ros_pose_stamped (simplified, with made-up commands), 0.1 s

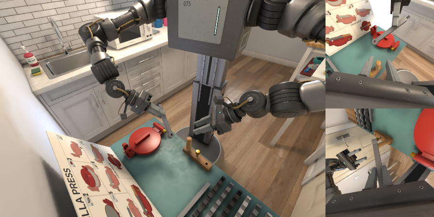R 458 20 187, -38 74 -56, 8 -57 -82, 16. L 429 178 176, 37 -69 -62, -91 -39 -11, 36. Base. Camera 796 328 627, -56 -49 -67, -61 79 -7
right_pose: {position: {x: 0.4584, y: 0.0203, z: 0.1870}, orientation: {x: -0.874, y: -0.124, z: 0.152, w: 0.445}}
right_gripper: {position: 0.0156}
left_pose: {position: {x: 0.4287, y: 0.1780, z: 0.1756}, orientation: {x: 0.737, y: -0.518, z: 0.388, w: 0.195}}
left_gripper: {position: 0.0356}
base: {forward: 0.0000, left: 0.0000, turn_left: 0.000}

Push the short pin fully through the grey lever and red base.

right_pose: {position: {x: 0.4717, y: 0.0064, z: 0.1732}, orientation: {x: -0.923, y: -0.080, z: 0.044, w: 0.375}}
right_gripper: {position: 0.0003}
left_pose: {position: {x: 0.4220, y: 0.2123, z: 0.1401}, orientation: {x: 0.748, y: -0.384, z: 0.499, w: 0.209}}
base: {forward: 0.0000, left: 0.0000, turn_left: 0.001}
